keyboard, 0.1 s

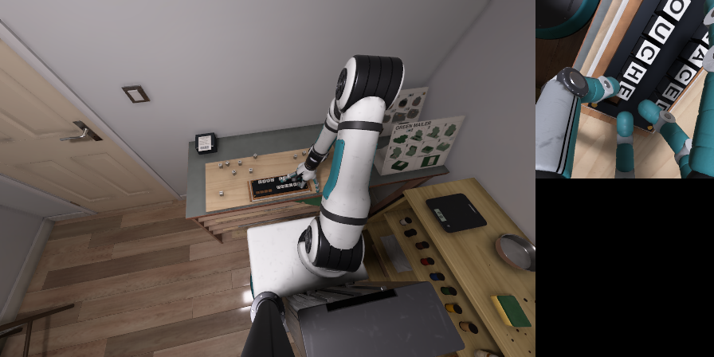R 179 848 472, -15 99 0, 23 4 97, 27, tips 0 -22 146, 97 -32 141, 13 18 146, -12 17 146, -98 -32 141. Base. Head -10 60. Camera 1748, 0 87 50, 100 0 0

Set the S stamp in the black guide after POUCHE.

> a10 r2 w8 e2 z2 thumb 0 0 1 index 3 -1 -2 little -4 -1 -3
